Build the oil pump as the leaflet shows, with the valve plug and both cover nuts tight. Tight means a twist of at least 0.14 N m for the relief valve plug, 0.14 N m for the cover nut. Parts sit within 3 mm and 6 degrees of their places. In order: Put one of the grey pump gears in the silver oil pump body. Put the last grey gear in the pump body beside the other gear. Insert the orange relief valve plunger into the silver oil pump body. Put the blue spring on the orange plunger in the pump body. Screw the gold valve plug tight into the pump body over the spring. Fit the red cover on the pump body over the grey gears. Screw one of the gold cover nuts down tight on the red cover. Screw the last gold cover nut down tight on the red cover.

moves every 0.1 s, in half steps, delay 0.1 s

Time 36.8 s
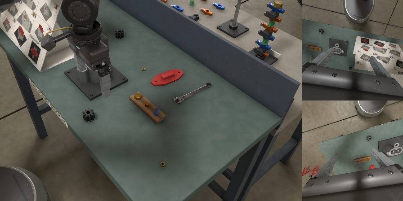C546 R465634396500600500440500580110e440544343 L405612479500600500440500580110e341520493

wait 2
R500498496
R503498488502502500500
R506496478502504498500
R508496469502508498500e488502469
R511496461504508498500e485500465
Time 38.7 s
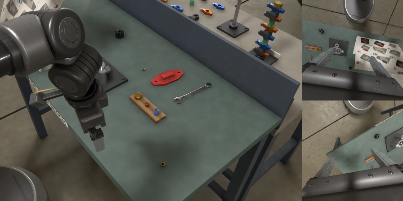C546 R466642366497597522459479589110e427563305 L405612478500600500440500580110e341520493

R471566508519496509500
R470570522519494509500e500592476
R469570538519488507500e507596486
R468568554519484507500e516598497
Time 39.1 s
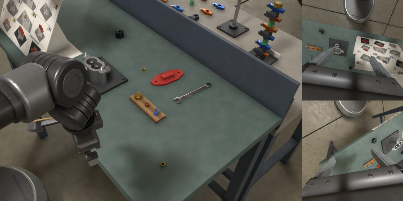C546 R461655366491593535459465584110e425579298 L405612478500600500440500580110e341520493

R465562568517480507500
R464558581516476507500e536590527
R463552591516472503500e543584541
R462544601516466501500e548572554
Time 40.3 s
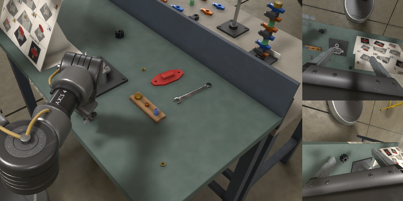C546 R440677414465585539420451534110e450611328 L405612479500600500440500580110e341520493

R491494545494460479500e538452587
R499492536492464477500e528446578
R504488528492466475500e526444576
R510486521490468475500e519440572
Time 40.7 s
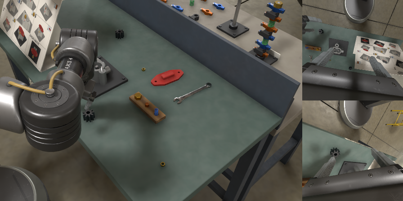C546 R438676423467591527408463513110e457603345 L405612479500600500440500580110e341520493

R517484513488470475500e515434565
R522484506488474475500e508432559
R526482502488478477500e502434554
R528480500488480479500e498436548
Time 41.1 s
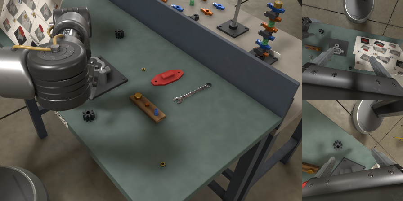C546 R442673426481597513402481494110e460588360 L405612479500600500440500580110e341520493

R528480498490482479500e497446540
R526480496489484481500e496448532
R525482494491488483500e494456528
R523484494491490485500e492458527
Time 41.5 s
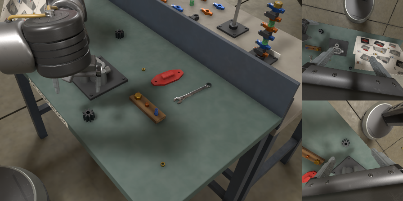C546 R446670426491599506402492484110e459580365 L405612479500600500440500580110e341520493

R520486496493492487500e492466521
R514488497495494492500e495476514
R510492499e498488506
R504496498498500498500
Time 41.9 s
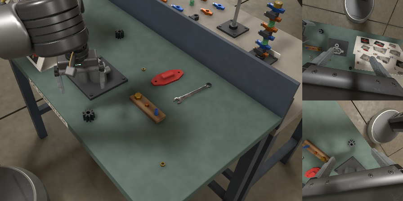C546 R450667425499600501402499479110e458573369 L405613479500600500440500580110e341520493

hold
hold
hold
R498522500500500500460
R498546500500502500460
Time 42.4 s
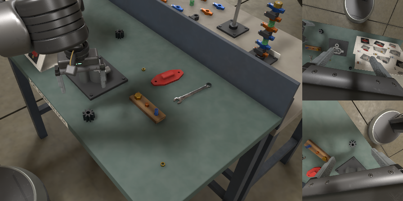C546 R451667425500600500402500479110e458573370 L405612479500600500440500580110e341520493

R500580498500502500460
R502594500500502500463
R500582500500502500500
R498554502e505532508
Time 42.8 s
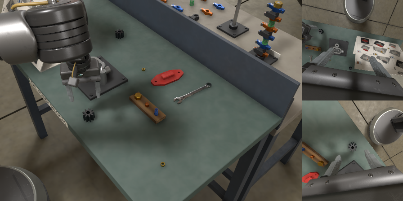C546 R451681425500600499402500480057e460584373 L405612479500600500440500580110e341520493

R500526500e502512504
R498512500
hold
hold
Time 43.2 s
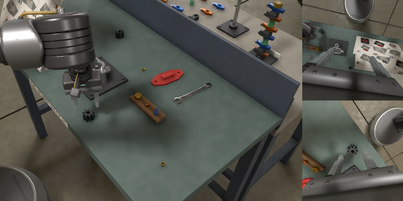C546 R451687425500600500402500481056e460586374 L405613479500600500440500580110e341520493

hold
hold
hold
hold
hold
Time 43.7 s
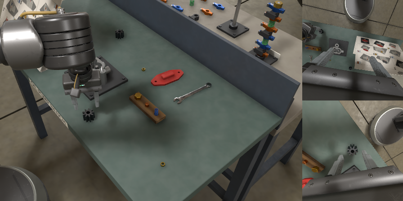C546 R451687425500600500402500481056e460586374 L405612479500600500440500580110e341520493

R500512500
R502526500
R500536498
R500536498
R500532500
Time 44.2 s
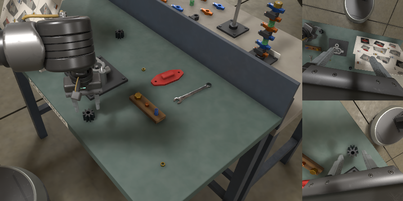C546 R451692425500600500402500481056e460590375 L405612479500600500440500580110e341520493

R500524500
R500512500
hold
hold
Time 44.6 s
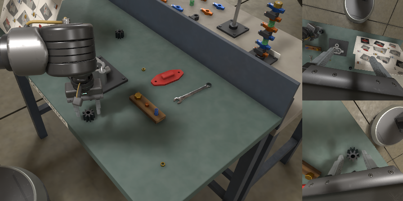C546 R451696425500600500402500481056e460592375 L405612479500600500440500580110e341520493

R500500500500500500472
hold
hold
hold
hold
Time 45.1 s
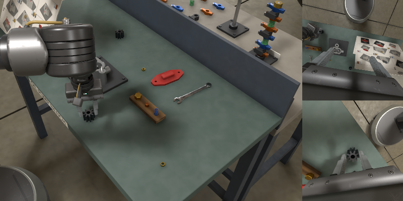C546 R451696425500600500402500481038e460592375 L405612479500600500440500580110e341520493

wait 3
R498482500
R498466504500498500500
R501446518500496500500
R501438536500492500500e494454526
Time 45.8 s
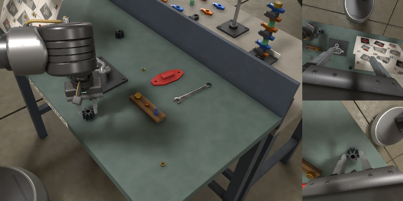C546 R451693425500600500402500480038e460590375 L405613479500600500440500580110e341520493

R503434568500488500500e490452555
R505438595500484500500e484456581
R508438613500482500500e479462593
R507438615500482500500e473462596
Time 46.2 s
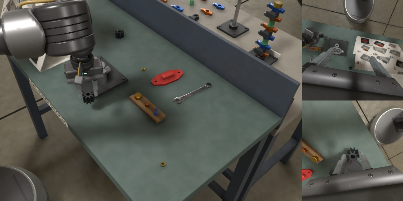C546 R452681436500600500404500473038e459582384 L405612478500600500440500580110e341520493

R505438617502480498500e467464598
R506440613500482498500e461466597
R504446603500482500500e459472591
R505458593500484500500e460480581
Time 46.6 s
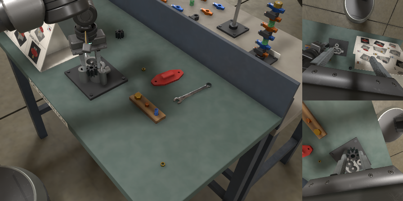C546 R453670458500600500408500461028e453575402 L405612479500600500440500580110e341520493

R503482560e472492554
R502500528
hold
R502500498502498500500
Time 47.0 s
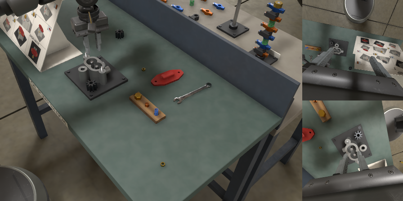C546 R453665471500600499411500455028e447573414 L405613479500600500440500580110e341520493

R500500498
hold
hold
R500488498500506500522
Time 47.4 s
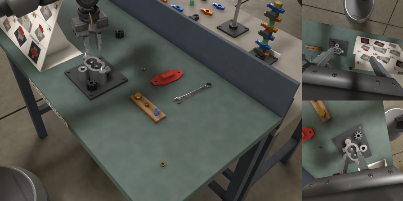C546 R454665471500600500411500454028e447573413 L405612478500600500440500580110e341520493

R499478492500512500500
R494484475500522500500
R487508461500530500500
R484544447500542500500
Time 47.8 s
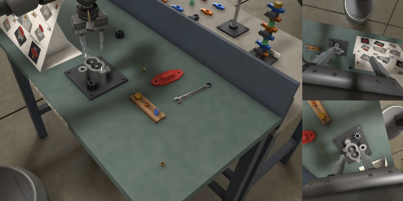C546 R453662469500600500408500461050e448572411 L405612479500600500440500580110e341520493

R484574443500546500500
R487590457500542500500
R494586477500532500500
R496564494500520500500e504542506
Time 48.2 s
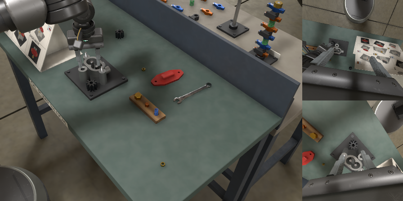C546 R450676459500600500401500490050e454584403 L405612478500600500440500580110e341520493

R498540498500512500500
R498518500
R498508500500502500500
hold
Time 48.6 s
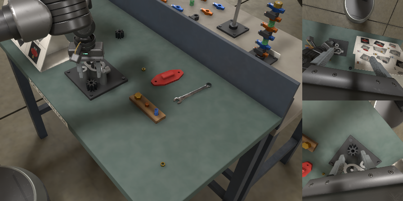C546 R450684459500600500400500498050e454587404 L405612479500600500440500580110e341520493

hold
hold
hold
R500498500
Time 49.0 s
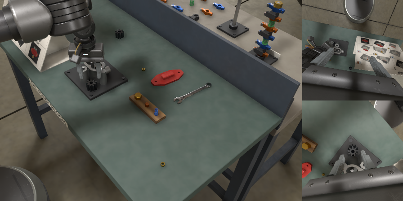C546 R450684459500600500400500498050e454587404 L405612479500600500440500580110e341520493

hold
hold
hold
R500512500500502500500
R498526500
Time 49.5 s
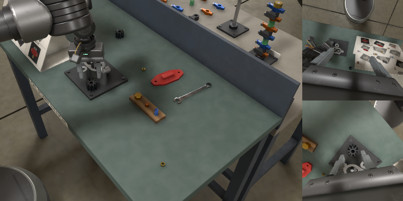C546 R450684459500600500400500498050e454587404 L405612479500600500440500580110e341520493

R498536500
R498536500
R500530500
R498524500
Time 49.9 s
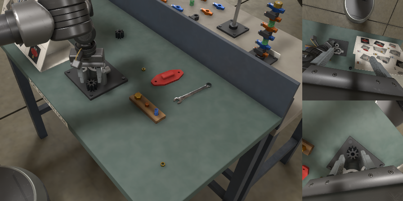C546 R450690458500600500400500499050e454591405 L405612479500600500440500580110e341520493

R500512500
hold
hold
R500500500500502500478
hold
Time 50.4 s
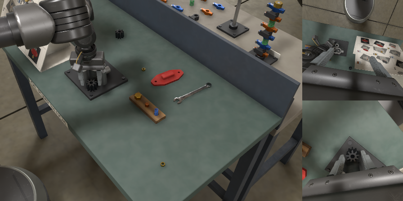C546 R450693458500600500400500499050e454593405 L405612479500600500440500580110e341520493

hold
hold
hold
hold
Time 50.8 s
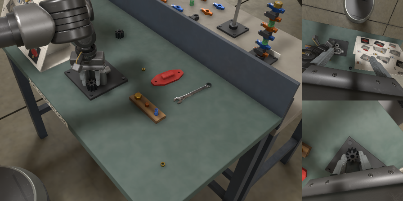C546 R450693459500600500400500499038e454593405 L405612479500600500440500580110e341520493

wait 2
R500484500500494500500
R500462500500488500500
R500428500500474500500
R498400502500464500500e495422492
R500388506500452500500e488410497
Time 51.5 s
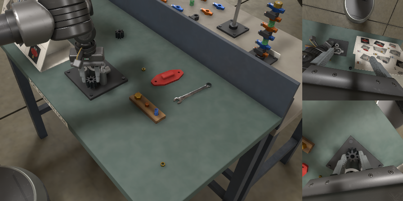C546 R450687458500600500400500492038e454589404 L405613479500600500440500580110e341520493

R503396514498446500500
R508428533498438500500
R512462551500434500500
R516496559500436500500
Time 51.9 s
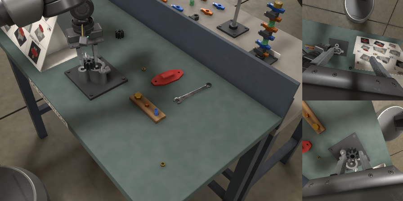C546 R451667461500600500409500458038e451574405 L405612478500600500440500580110e341520493

R516516559500444500500
R511520545500460500500
R508514529500476500500
R503504512502488500500
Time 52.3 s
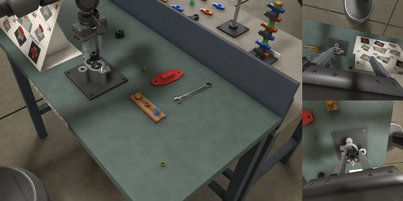C546 R453669472500600499431499428038e446575416 L405613479500600500440500580110e341520493

R502502506
R500500500500498500500
R500500500
hold
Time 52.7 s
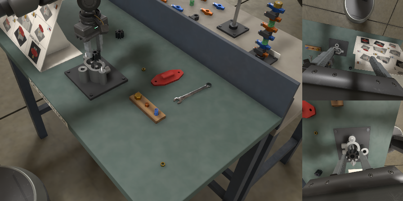C546 R454670474500600500435500424038e445575417 L405612478500600500440500580110e341520493

hold
hold
hold
hold
R500512500
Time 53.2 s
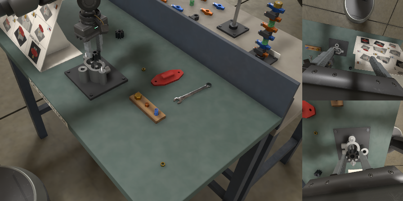C546 R454670474500600500435499424038e445575418 L405612479500600500440500580110e341520493

R498528500500502498500
R498536500
R500532500
R500524500
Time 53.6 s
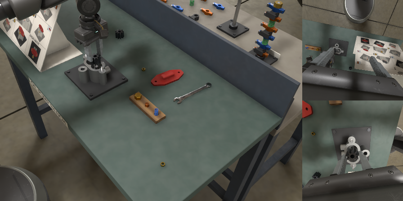C546 R454675474500600499434500425038e446578418 L405612479500600500440500580110e341520493

R500522500
R500518500502500500500e500506502
R500518500
R498516500
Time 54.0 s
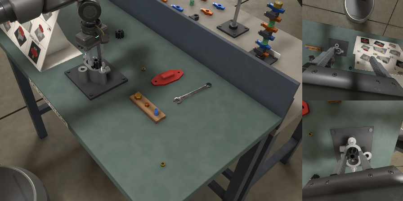C546 R454679474500600500434500425038e446581419 L405613479500600500440500580110e341520493

R498516500
R500516500
R500516500
R500510500
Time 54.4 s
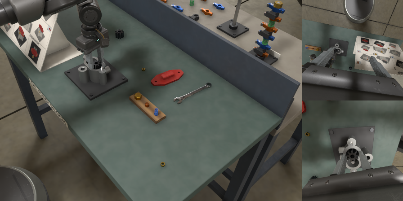C546 R454683474500600500434500425038e446584419 L405612479500600500440500580110e341520493

hold
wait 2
R498500500500500500510
R500500500500500500508
hold
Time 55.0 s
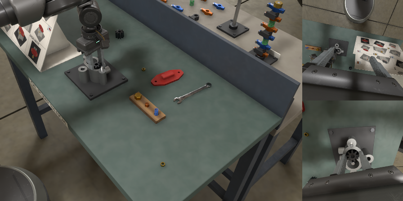C546 R454684474500600500434500425038e446584419 L405612479500600500440500580110e341520493

hold
hold
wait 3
R498496500 L500496500
R498482500e500484502 L500482500e500482500
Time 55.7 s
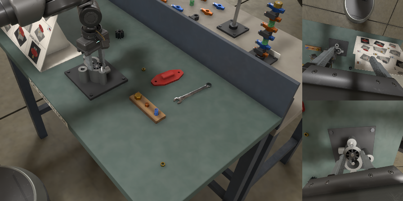C546 R454684474500600500434500425046e446584419 L405612479500600500440500580110e341520493

R500464500e500466502 L500466500e500464500
R500448500e500450502 L498448500e500450500
R498442498e500444500 L498442498e496448498
R498444500e500446500 L498442500e496450498
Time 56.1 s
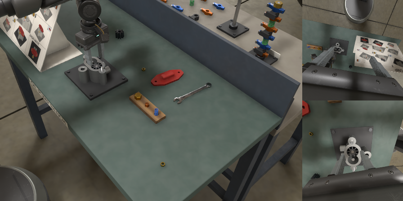C546 R454676474500600500434500425046e446579419 L405605479500600500440500580110e341515493

R500448500e500450500 L500448500e498452498
R500454500e500456502 L500454500e500454500
R500458500e500458502 L502458500e502456502
R500470500e500466504 L500472500e506462504
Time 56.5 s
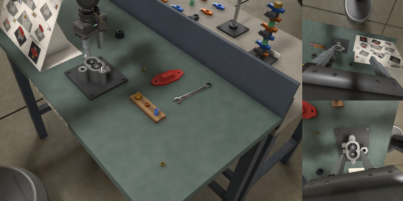C546 R454666474500600500434500425046e446569419 L405595479500600500440500580110e340505492

hold
R500498500
hold
hold
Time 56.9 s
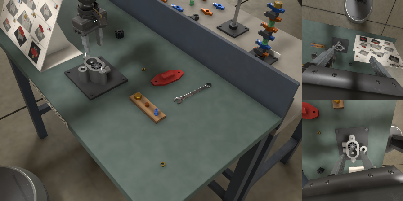C546 R454664474500600500434500425046e446565420 L405593479500600500440500580110e341500493

hold
hold
B504500507
B513500521
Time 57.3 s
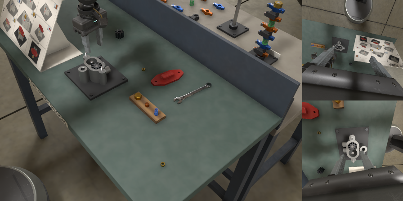C546 R454664474500600500434500425046e446564420 L405593479500600500440500580110e341500493

B525501539
R503504510 L503502512 B535502554
R503506514 B541502564
B545503570
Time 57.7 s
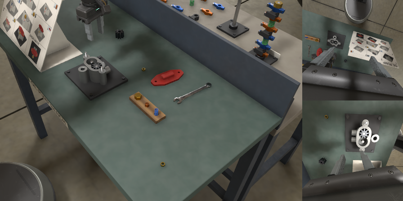C546 R453664502500600501446501416046e453564447 L404593499500600500429500570110e339500505

B546503572
B543503568
B536502555
B528501543
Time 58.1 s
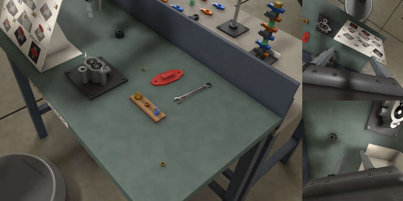C546 R447664536500600500461500408046e456565477 L399593525500600500418500557110e335500517

B517501526
R501496492 L501498490
R501494490 L501496488
R501494490
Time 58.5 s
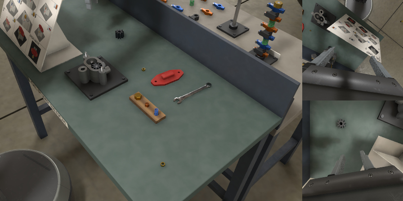C546 R444664548500600500467500406046e456564494 L397593534500600500415500552110e332500523

hold
hold
hold
L500502504
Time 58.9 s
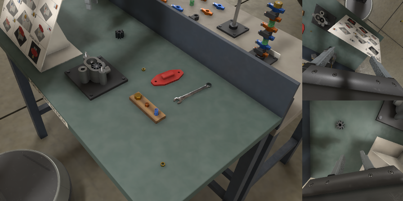C546 R444664547500600500467500406046e456564493 L397592533500600500415500552110e332500523

hold
hold
R510508497500510500510
R526522500500520500500
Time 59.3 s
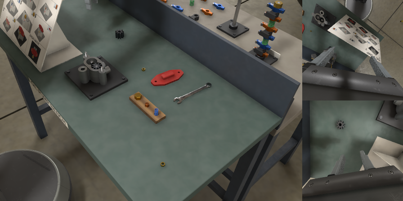C546 R444664547500600500465501406046e457565494 L397592533500600500415500552110e332500523

R550544502500540500500
R568558499500554500500
R583568496500564500500
R585568496502566500500
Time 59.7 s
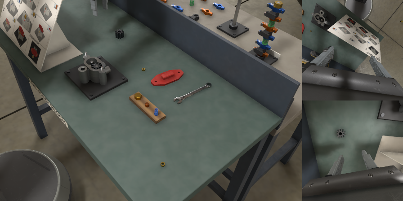C546 R454672547500600500442500418056e459571493 L397593534500600500415500552110e332500523

R576564498502562500500
R562554499500552500500
R544538499500538500500
R526522500500524498500
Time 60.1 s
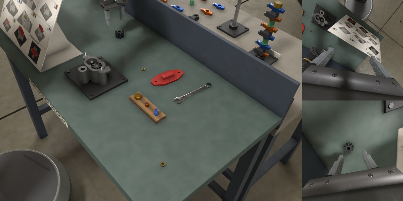C546 R468684546499600500416500446056e460584492 L397593533500600500415500552110e332500523

R514510499
R506504498500504500500
hold
R500500502
